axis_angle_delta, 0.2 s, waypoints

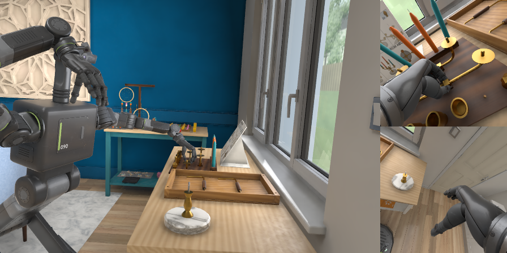R 355 -192 445, 1 -1 -100, 100 0 1, 96, tips 15 -12 123, 21 106 124, 4 106 125, -13 107 122, -28 104 102. L 325 725 36, 10 -19 -98, -97 -23 -6, 15, tips 16 -31 124, 20 -59 125, 4 -63 126, -12 -60 122, -28 -57 109. Base. Camera 939 -850 499, -36 92 -14, 93 37 5

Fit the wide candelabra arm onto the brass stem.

right position: 0.1 0.1 0.0
left position: 0.1 -0.3 1.6; rotation: -0.75 0.66 -0.01 0.4; gripper: 0.1; thumb: 0.3 -3.6 -1.7; index: 0.0 1.7 -0.7; middle: 0.1 1.0 -0.4; ring: 0.0 0.6 -0.2; little: 0.0 0.0 0.0
base: 0.0 0.0 0.0
